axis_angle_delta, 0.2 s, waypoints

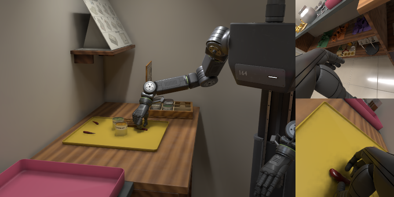R 216 -539 12, 2 1 -100, 93 35 2, 15, tips 14 20 90, 14 58 92, 5 37 62, -9 34 56, -18 33 49. L 267 149 4, 0 0 -100, -98 18 0, 81, tips 13 10 103, 18 -89 104, 3 -90 105, -11 -90 102, -24 -88 86. Base. Camera 1141 583 521, -63 -74 -24, -76 65 0

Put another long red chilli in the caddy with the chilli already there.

right position: 0.0 0.0 -1.0; rotation: -0.89 -0.41 -0.17 0.1; gripper: 1.5; thumb: 0.0 0.0 0.0; index: 0.0 0.0 0.0; middle: 0.0 -0.1 0.0; ring: 0.0 0.0 -0.1; little: 0.0 0.0 0.0
left position: 0.0 0.0 0.0
base: 0.0 0.0 0.0
